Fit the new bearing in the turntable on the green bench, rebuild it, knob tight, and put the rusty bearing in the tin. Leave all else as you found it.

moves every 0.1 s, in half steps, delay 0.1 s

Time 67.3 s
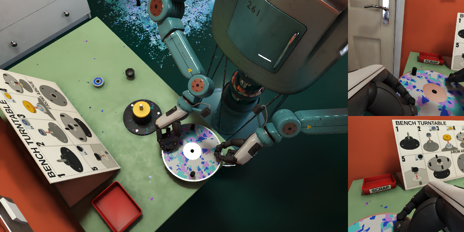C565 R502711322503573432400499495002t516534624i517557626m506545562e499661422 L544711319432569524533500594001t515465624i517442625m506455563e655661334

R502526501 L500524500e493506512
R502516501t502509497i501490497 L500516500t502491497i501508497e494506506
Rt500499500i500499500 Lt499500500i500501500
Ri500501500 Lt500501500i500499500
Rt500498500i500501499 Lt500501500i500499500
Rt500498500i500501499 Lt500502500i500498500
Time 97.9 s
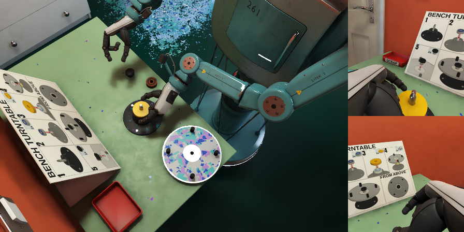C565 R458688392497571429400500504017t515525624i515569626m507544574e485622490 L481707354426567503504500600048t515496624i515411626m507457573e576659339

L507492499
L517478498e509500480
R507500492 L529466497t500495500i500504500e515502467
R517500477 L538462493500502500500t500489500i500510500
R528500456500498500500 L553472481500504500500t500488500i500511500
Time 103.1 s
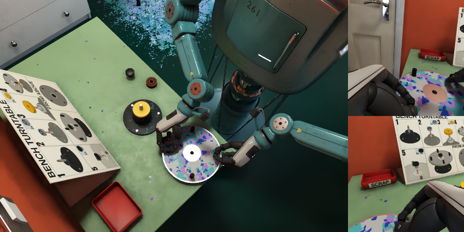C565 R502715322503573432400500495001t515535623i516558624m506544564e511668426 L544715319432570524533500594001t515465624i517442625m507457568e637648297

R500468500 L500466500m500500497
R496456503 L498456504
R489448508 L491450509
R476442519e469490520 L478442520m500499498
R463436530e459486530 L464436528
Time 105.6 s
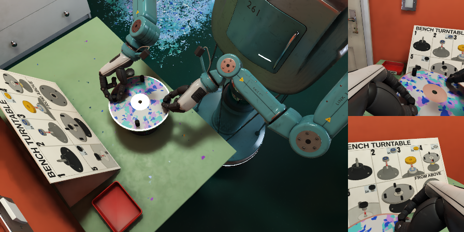C565 R459690356503573432400500495002t515535623i516558625m506545563e485648462 L500690353432570524533501594001t516465624i517442625m507455563e593659315

R502520501 L502520501
R500520500 L503518499
R500518500 L501516498
R499516502 L501518498
R500516500 L502516501
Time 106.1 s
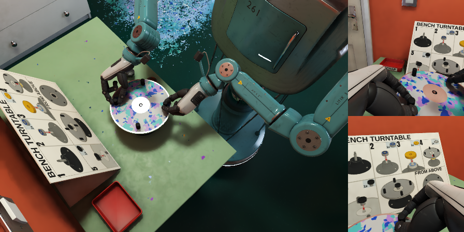C565 R459695356503573432400500495002t515535623i516558625m506545563e487651462 L500695353432570524533500594001t516465624i517442625m507455563e594660316

R500514500 L502514501e497500501
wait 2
R501500503
hold
R500502500t502511497i502489496 L500500500t502487496i501513495
Rt501504499i501496499 Lt501496499i500504499
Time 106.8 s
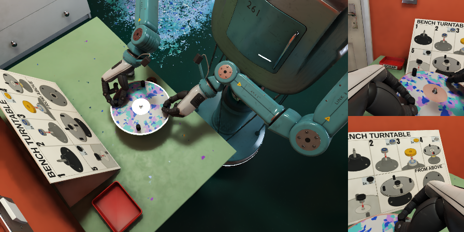C565 R459698356503573432400500495002t515535623i516558624m506545563e488652462 L501698353432570524533500594001t516465624i517442625m507455563e594661316

R500500500t500499500i500501500 Lt500501500i500499500
Ri500501500 Lt500501500
Rt500498500i500502500 Lt500502500i500498500
Rt500498500i500502500 Lt500502500i500498500
Rt499494500i499506500m500500502 Lt500506500i500494500m500500502
Rt500493500i499507500m500501504 Lt500507500i499492500m500501506
Ri499506500m500499506 Lt500506500m500502507
Rm500499504 Li499496500m500501507
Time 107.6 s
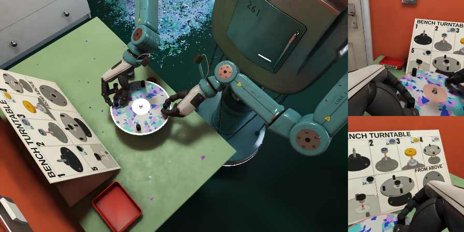C565 R459698356503573432400500495012t515528624i515565625m506545565e488652462 L501698353432570524533500594012t516472624i517435626m507456565e594661316

Ri500502501m500498505 Lm500500505
Rt500499501 Lm500499504
Rm500499504 Li499500500
Rm500500502
Rm500501502
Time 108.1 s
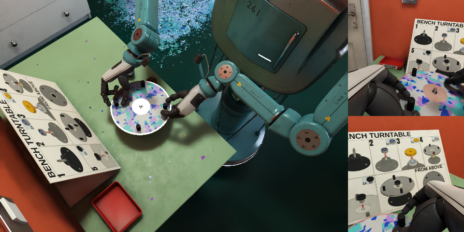C565 R459698356503573432400500495017t515524625i515569626m506543573e488652461 L501698353432570524533500594017t516475624i515430626m507456574e594661316

hold
R500496500 L502496501
R499482506 L505484498
R500468513t500499500i500501500 L512472495
R500458521504494502500t500493500i500507500e480468525 L519460490500502500500
R502456526506486506500t500491500i500509500e471452532 L525456484500506500500
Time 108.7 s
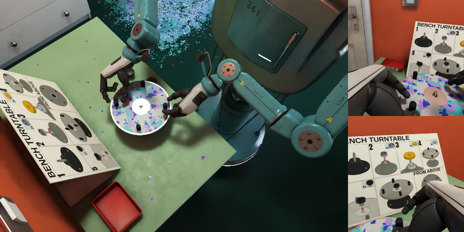C565 R459693358504573432400500495018t515524625i515570626m506544574e487650463 L502694352432569524533500594017t516475624i515430626m507456574e595660315

R502468538516462513500 L534466462500516500500
R505484550525438520500 L546482441501528498500e566450411
R506494556530426525500 L556490426499536497500e586430399
R508496557530422525500 L560492423498540499500e592420409
R508496557531426523500 L555494432500536500500e585422430
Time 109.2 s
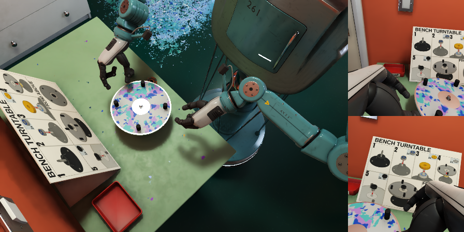C565 R461688370517586453414490450031t515515625i515578626m506544574e478631474 L514687339440570537553501585017t516475624i515430626m507456574e608650297

R507496554529430522500 L545494442501530498500
R507500549527432521500 L533494456501522498500
R508504548527432521500 L522498471500516500500
R510514549527432521500 L515498481500510500500
R512540550527432521500
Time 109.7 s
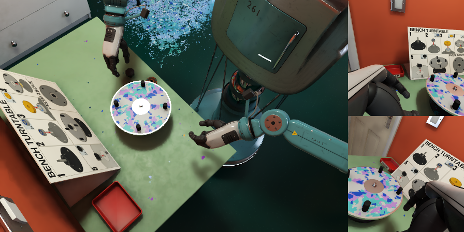C565 R463689385516598489463495407031t515515625i515579626m506544574e473613478 L524686328450571550570500571017t516475624i515430626m507456574e625634285

R511562547527436521500 L502500496
R510572537522446519500
R508568527516460513500e491518475
R506552519511474508500e493512480
R503530511506486506500
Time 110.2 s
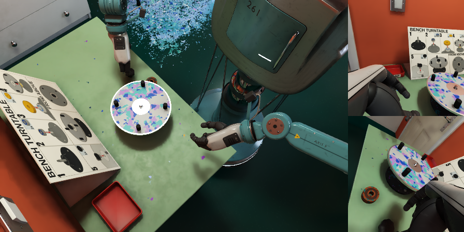C565 R465704396500599512509512401031t515515625i515579626m506544574e471615474 L525686327450571550571500570017t516475624i515430626m507456574e627633285

R502514505504494502500
hold
hold
hold
R500514500500506500500
R501528503500510500500
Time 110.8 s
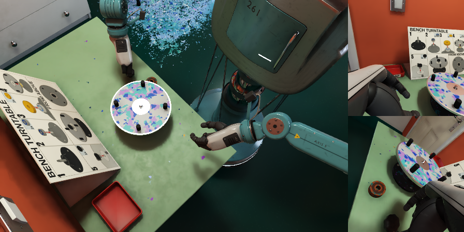C565 R465707397498599514513514402031t515515625i515579626m506544574e470616472 L525686327450571550571500570017t516475624i515430626m507456574e627633285

R500536504500510500500
R500534504499508502500t500504500i500496500
R501530503i500497499
R500524500t501510499i501491499m500500499
R500514500t500502500i500498500m499500500
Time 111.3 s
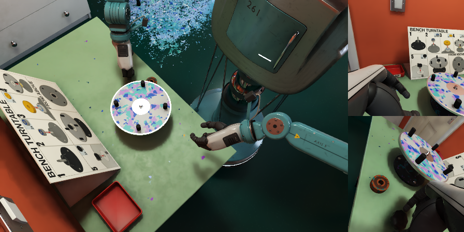C565 R465715398499599514506514401027t515518625i515576626m506544574e471620471 L525686327450571550571500570017t516475624i515430626m507456574e627633285

Rt500508499i500492499m500500499
Rt499498500i499501500m500500501
Rt500501500i500499500
Rt500505499i500495499m500499500
Rt501514497i501487497m500500497
